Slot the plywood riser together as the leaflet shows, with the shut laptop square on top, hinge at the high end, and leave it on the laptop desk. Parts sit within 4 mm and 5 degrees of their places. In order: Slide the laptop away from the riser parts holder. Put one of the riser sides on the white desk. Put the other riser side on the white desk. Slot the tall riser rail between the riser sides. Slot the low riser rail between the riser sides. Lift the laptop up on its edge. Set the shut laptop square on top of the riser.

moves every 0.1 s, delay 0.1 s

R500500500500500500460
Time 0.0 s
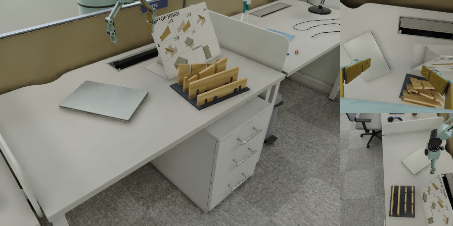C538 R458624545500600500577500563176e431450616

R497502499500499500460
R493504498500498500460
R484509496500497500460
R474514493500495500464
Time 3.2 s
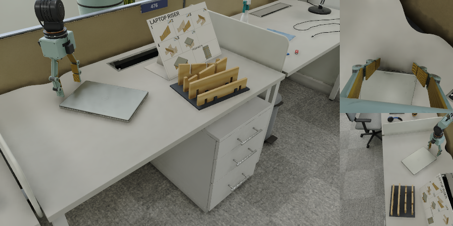C538 R386674523500600500531500595120e388485578

R531504496500505500500
R534500496499507500500
R539501495498508499500
R537500495499509499500
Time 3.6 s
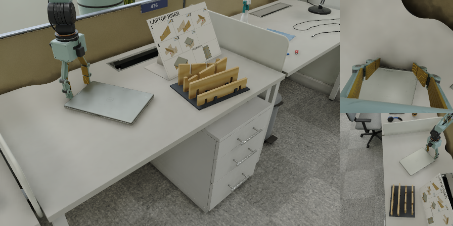C538 R398675522499600500539500592121e397486577

R537500494499508500500
R537499492499508499500
R537499492499508499500
R535499491499508499500
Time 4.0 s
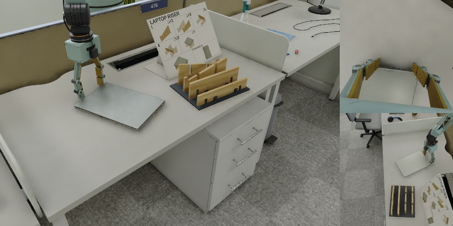C538 R414675520498600501551500586121e408488577

R537499489499507498500
R535499489499508499500
R535500488499508499500
R536500487499508499500
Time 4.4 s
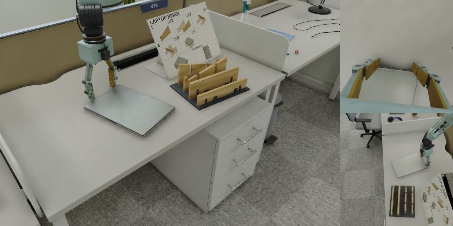C538 R426675517498600501559501581121e417490577

R534500486499508499500
R535499485499508499500
R534499484499508499500
R534499483499508499500
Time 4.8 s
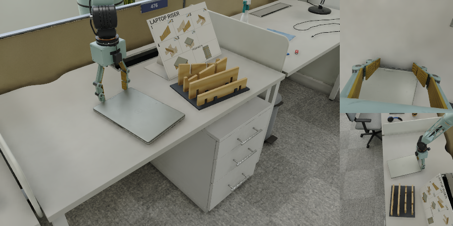C538 R439675512498600501567500574121e425494576

R534499482498508498500
R534500481498508498500
R532499480498508499500
R531500479498508499500
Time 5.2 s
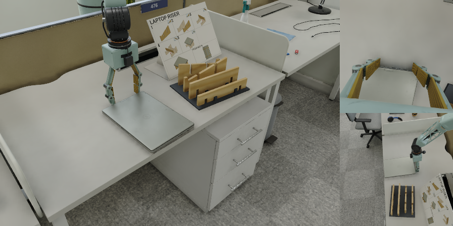C538 R452675506498600502575500566121e433499576

R531499478498508499500
R531499476498508498500
R531500476498508498500
R529500476498508499500
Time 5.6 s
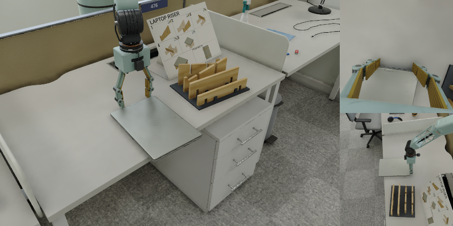C538 R464675498498600503582500557121e439507574

R529500475497508499500
R526500477497507498500
R522500480497506498500
R515499484497504498500
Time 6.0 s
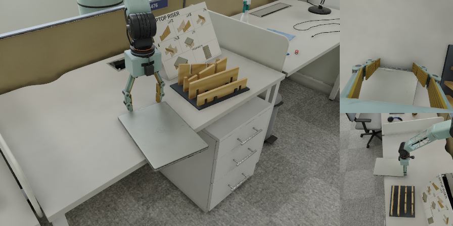C538 R474675490498600503588501548121e445515572

R510499487497502498500
R505499492
hold
hold
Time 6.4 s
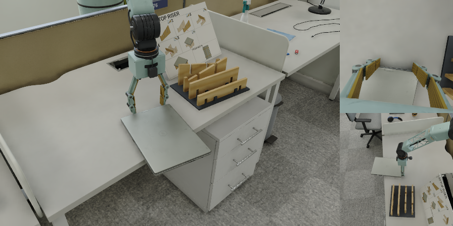C538 R476675488499600501589501546121e445516572

R498498502499500499510
R496494506
R496480507
R500466504500501500460
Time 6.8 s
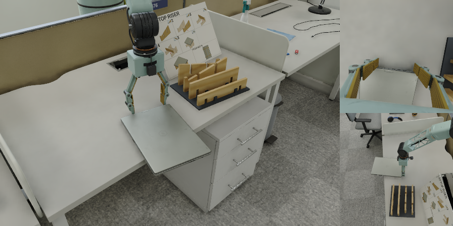C538 R475672490499600500589501546131e444511574

R509461508501507500460
R521464515501514500460
R532475523501520501500
R539483528501524501460
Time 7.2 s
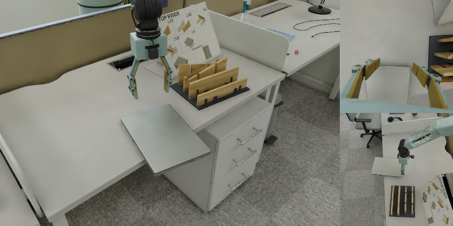C538 R483657496500600499596500529108e448499581

R542489529501526501460
R541489530501527500460
R542488529501527499460
R541488530501526499460
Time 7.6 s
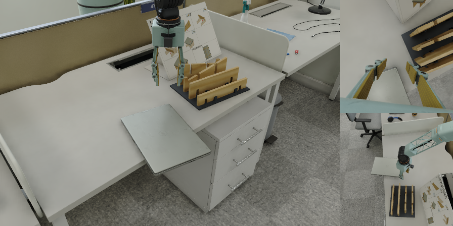C538 R501652508499600499599501489062e459493589

R541489530501526500472
R542489530502527500500
R541488529502527499500
R541488529501526499500
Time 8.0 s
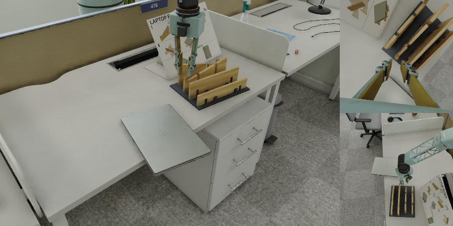C538 R519648521499600500587501450034e469490598

R540489529501525499500
R538490527501524499500
R532491523501521499500
R526493518501517499500
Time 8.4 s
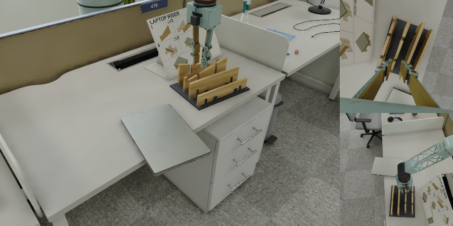C538 R535643532500600500564500423034e477487606

R518495512501511499500
R510497507501507499500
R505498503
hold
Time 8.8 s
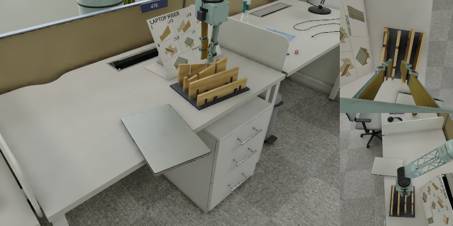C538 R540642536500600500554500416034e480487608

R500500500
hold
R499501501
R498504502
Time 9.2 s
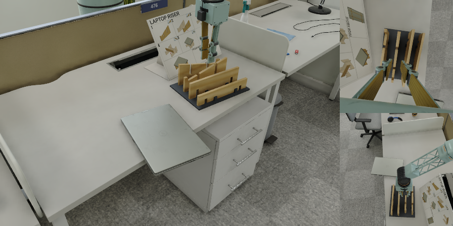C538 R540642536500600501554501416034e480487608

R498509504499500500500
R499518503
R499525503
R499531501
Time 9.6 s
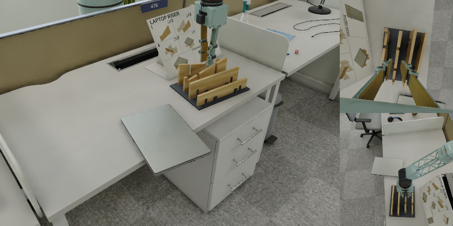C538 R540649537500600500554500416034e481489607

R500532501
R500531500
R500529500
R500521500
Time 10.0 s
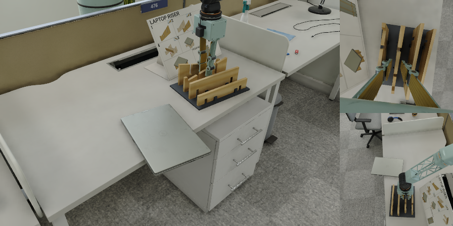C538 R540662537500600501554501416034e484498604

R500513500
R500506500
hold
hold
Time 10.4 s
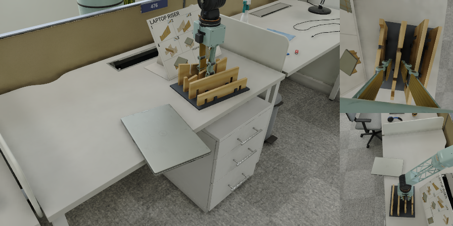C538 R540666537500600500554500416034e485500603

R500499500500499500466
hold
hold
hold
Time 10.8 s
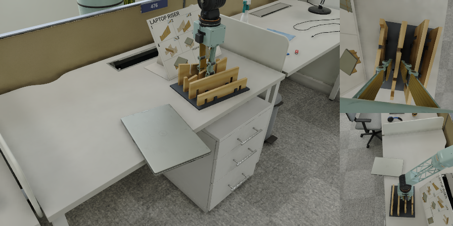C538 R540666537500600500555500416021e485500603

hold
hold
R500499500
R500493500
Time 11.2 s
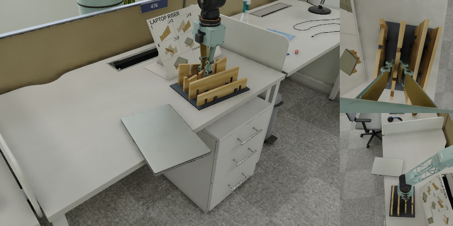C538 R540666537500600500555500416011e485500603

R499485500
R494473498500501500500
R486467494500503500500
R471475488501505500500
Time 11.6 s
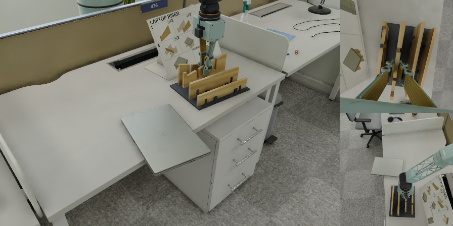C538 R537656536500600499553499415011e481492605

R457490482501507501500
R449501478501508501500
R448501479501508500500
R448501480500508500500
